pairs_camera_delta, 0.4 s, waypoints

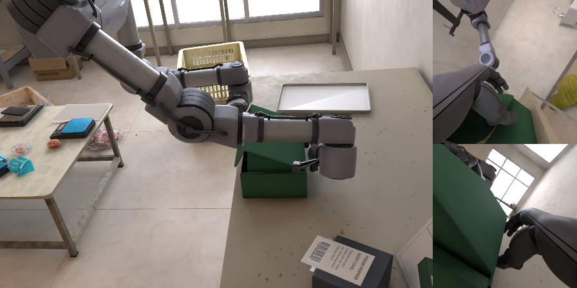R 251 31 1113, 5 45 89, -1 -89 45, 54, tips 15 12 125, 23 80 125, 5 82 125, -11 40 66, -27 38 60. L 46 -9 1144, 18 89 -41, 49 28 83, 51, tips 15 -11 125, 23 -78 125, 5 -78 125, -11 -40 66, -27 -38 60. Base. Camera 1512, -13 -83 -54

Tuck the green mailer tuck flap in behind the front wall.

R: position x=-2 y=+0 z=+1 rotation rx=+0.0 ry=-0.3 rz=-0.3 grip=+2 thumb thumb_x=+0 thumb_y=+0 thumb_z=+0 index index_x=+0 index_y=+5 index_z=+0 middle middle_x=+0 middle_y=+0 middle_z=+0 ring ring_x=+0 ring_y=+0 ring_z=+0 little little_x=+0 little_y=+0 little_z=+0 | L: position x=-24 y=-34 z=-21 rotation rx=+0.0 ry=-1.7 rz=+0.7 grip=-6 thumb thumb_x=-4 thumb_y=-6 thumb_z=-1 index index_x=+0 index_y=+0 index_z=+0 middle middle_x=+0 middle_y=+0 middle_z=+0 ring ring_x=+0 ring_y=+0 ring_z=-1 little little_x=+0 little_y=+0 little_z=-1 | base forward=+0 left=+0 turn_left=+0.0
